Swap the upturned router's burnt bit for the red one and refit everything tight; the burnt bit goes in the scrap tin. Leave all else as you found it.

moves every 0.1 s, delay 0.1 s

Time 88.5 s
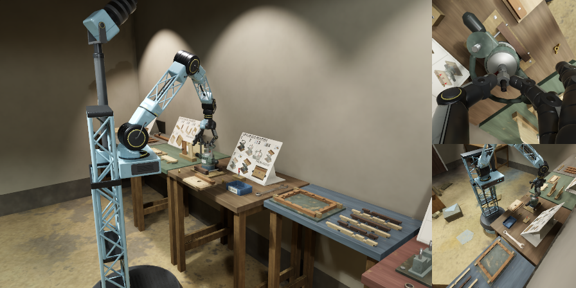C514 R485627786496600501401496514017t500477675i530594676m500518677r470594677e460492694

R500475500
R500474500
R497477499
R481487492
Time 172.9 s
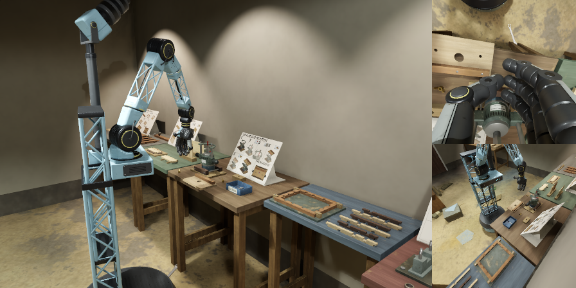C514 R447635753493600507431490572000t500489675i530506678m500509678r470505678e427475681

R496501503
R495501503
R494501503e495500506
R494501503499499501500e494500507
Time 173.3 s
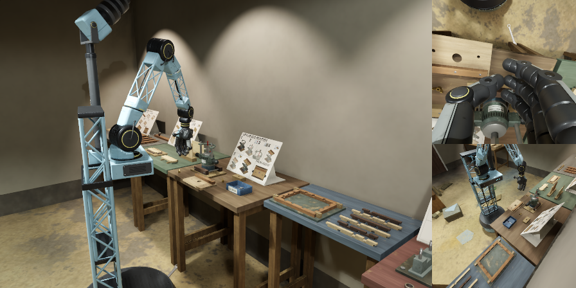C514 R446635754493600507431490572000t500489675i530506678m500509678r470505678e427475682

R493501504e494501507
R492501505e495501507
R490501505e494500507
R489501506500499500500e493500508
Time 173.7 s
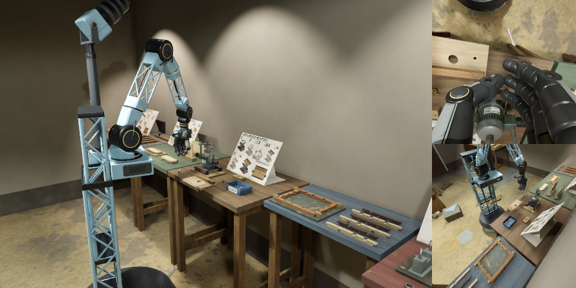C514 R443636756492600506431490572000t500489675i530506678m500509678r470505678e425475685

R489502506e492501509
R488502507499499500500e492501509
R487502506e492501509
R486501507499499501500e490501509
